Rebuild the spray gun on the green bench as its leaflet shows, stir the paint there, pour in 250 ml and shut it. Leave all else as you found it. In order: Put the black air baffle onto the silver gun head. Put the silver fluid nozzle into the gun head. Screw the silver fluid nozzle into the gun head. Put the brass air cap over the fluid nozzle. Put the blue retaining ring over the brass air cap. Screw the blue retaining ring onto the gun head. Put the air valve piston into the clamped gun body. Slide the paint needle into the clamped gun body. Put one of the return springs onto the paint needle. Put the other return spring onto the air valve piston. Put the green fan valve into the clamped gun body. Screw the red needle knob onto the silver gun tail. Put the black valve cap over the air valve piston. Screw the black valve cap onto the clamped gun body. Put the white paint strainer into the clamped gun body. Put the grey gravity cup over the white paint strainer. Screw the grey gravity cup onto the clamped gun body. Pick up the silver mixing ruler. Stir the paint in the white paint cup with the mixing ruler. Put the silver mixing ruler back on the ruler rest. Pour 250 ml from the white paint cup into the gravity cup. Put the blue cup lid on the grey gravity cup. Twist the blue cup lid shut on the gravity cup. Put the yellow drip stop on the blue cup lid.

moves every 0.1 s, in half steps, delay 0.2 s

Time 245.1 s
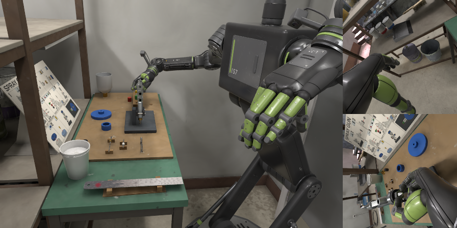C523 R462589541511501401423563492007t519531607i518561608m506545563r490543556l478542551e551564585 L541545346500600500592500539096t515512623i521394624m504394625r487393622l472396602e638511351

hold
R498498504
hold
R499498502
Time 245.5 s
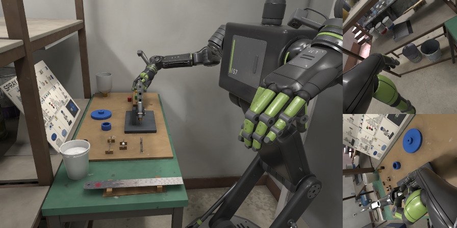C523 R462589542511501401431572493007t519531607i518561608m506545563r490543556l478542551e549560587 L541545346500600500592500539096t515512623i521394624m504394625r487393622l472396602e638511351

R499500502
hold
Rt498503499
hold
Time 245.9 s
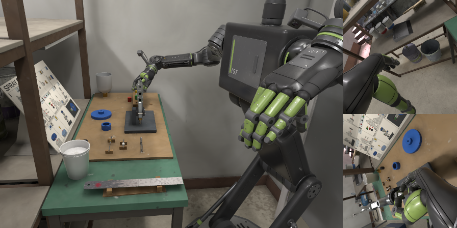C523 R462589543511501401430572493007t519531607i518561608m506545563r490543556l478542551e549560587 L541545346500600500592500539096t515512623i521394624m504394625r487393622l472396602e638511351

hold
R499498502498500513500
R497498505497500528500
R498500508496500531500
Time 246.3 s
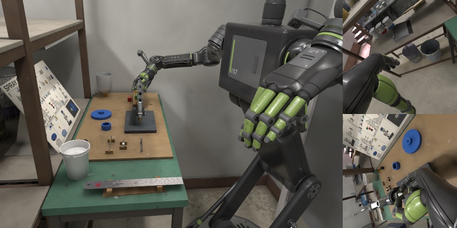C523 R462589543511501401430571493007t517531607i518561608m506545563r490543556l478542551e549560587 L541545346500600500592500539096t515512623i521394624m504394625r487393622l472396602e638511351

R498500508497500530500
R498500504497500519500
hold
hold
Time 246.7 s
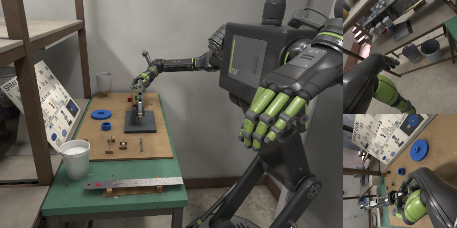C523 R462589544511501401416554491007t517531607i518561608m506545563r490543556l478542551e551566584 L541545346500600500592500539096t515512623i521394624m504394625r487393622l472396602e638511351

R498498499500500500500
R500496500
R500494500
R499496497
R500498496
R500498496
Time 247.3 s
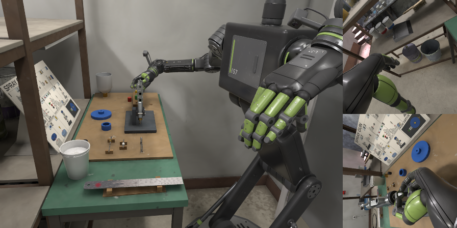C523 R462589545511501401415553491007t517531607i518561608m506545563r490543556l478542551e552567583 L541545346500600500592500539096t515512623i521394624m504394625r487393622l472396602e638511351

R500498496
R500500496
R500500496
R500498496
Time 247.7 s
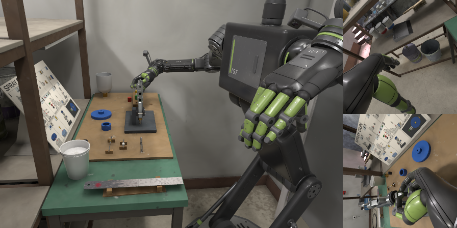C523 R462589544511501401415553491007t517531607i518561608m506545563r490543556l478542551e552567583 L541545346500600500592500539096t515512623i521394624m504394625r487393622l472396602e638511351

R500498496t500503498
R500500496
R500500496
R500498496
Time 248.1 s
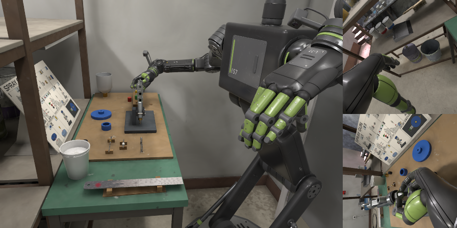C523 R462589543511501401415553491007t517531607i518561608m506545563r490543556l478542551e552567583 L541545346500600500592500539096t515512623i521394624m504394625r487393622l472396602e638511351

R500498496
R500498496
R500500496
R500500496
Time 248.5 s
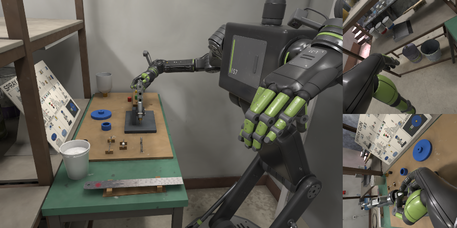C523 R462589542511501401415553491007t517531607i518561608m506545563r490543556l478542551e552568583 L541545346500600500592500539096t515512623i521394624m504394625r487393622l472396602e638511351

hold
R499498497
hold
hold
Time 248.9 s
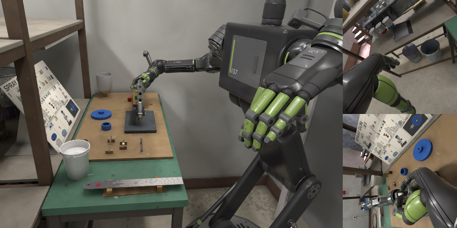C523 R462589542511501401415553491007t517531607i518561608m506545563r490543556l478542551e553568583 L541545346500600500592500539096t515512623i521394624m504394625r487393622l472396602e638511351

hold
R498498499501500498500
R499498497502500487500
R499498497503500475500e488474514
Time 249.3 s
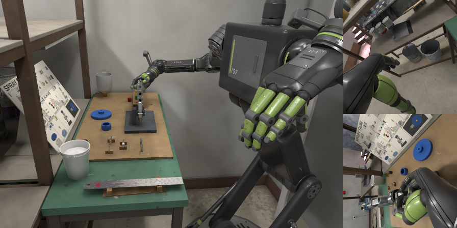C523 R462589542511501401415553491007t517531607i518561608m506545563r490543556l478542551e553568583 L541545346500600500592500539096t515512623i521394624m504394625r487393622l472396602e638511351

R499498497504498469500
R499498497504498469500
R500500500503500479500
R499500502
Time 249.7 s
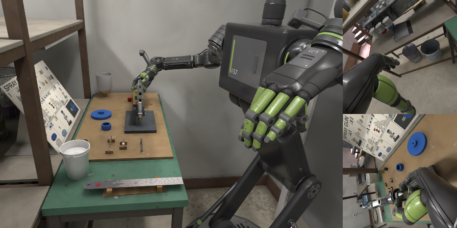C523 R462589542511501401424565492007t517531607i518561608m506545563r490543556l478542551e551563586 L541545346500600500592500539096t515512623i521394624m504394625r487393622l472396602e638511351

hold
R499496502
R498498504
hold
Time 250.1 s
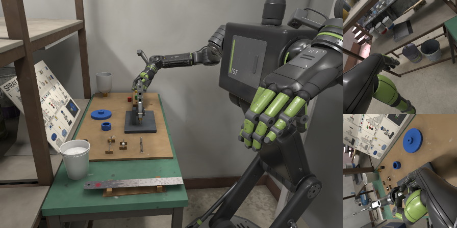C523 R462589542512502401431572493007t517531607i518561608m506545563r490543556l478542551e549559587 L541545346500600500592500539096t515512623i521394624m504394625r487393622l472396602e638511351

R499498502
R499498502
hold
hold
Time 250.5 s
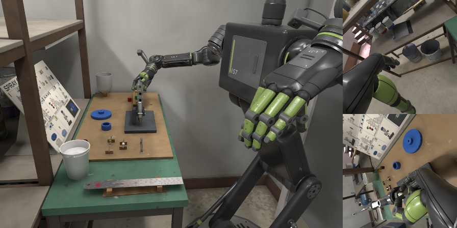C523 R462589543512502401431572493007t517531607i518561608m506545563r490543556l478542551e549559587 L541545346500600500592500539096t515512623i521394624m504394625r487393622l472396602e638511351

R499500502498500513500
R497500505497500528500
R498500508495500533500
R499498506496500531500
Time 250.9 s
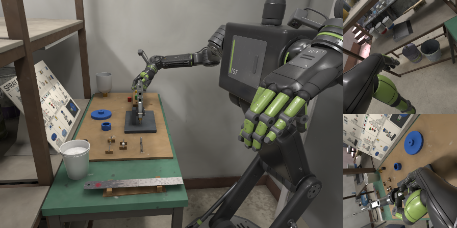C523 R462589543512502401426567492007t517531607i518561608m506545563r490543556l478542551e549560587 L541545346500600500592500539096t515512623i521394624m504394625r487393622l472396602e638511351

R499498502497500519500
hold
R498500499
hold
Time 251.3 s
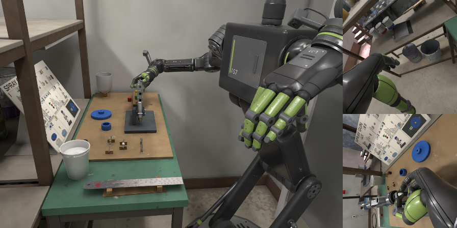C523 R462589544511501401415552491007t517531607i518561608m506545563r490543556l478542551e552567583 L541545346500600500592500539096t515512623i521394624m504394625r487393622l472396602e638511351

hold
R500502496
R499504493500498500500
R500502491
R500500491t501503498
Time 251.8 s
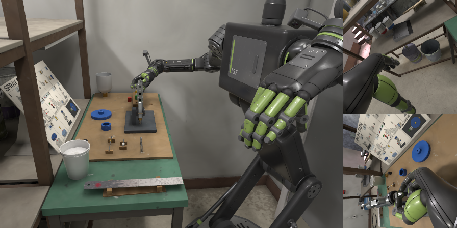C523 R461589544511501401415552491007t517531607i518561608m506545563r490543556l478542551e551567583 L541545346500600500592500539096t515512623i521394624m504394625r487393622l472396602e638511351

hold
R500500496
R500498496
R500498496
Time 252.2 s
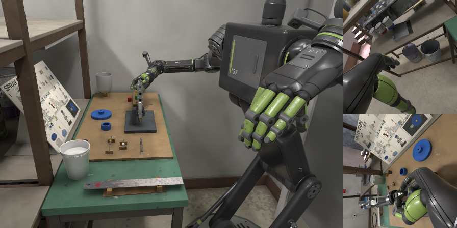C523 R462590543512501401415552490007t518531607i518561608m506545563r490543556l478542551e551567583 L541545346500600500592500539096t515512623i521394624m504394625r487393622l472396602e638511351

R500498496
R500500496
R500500496
R498498495e502506496
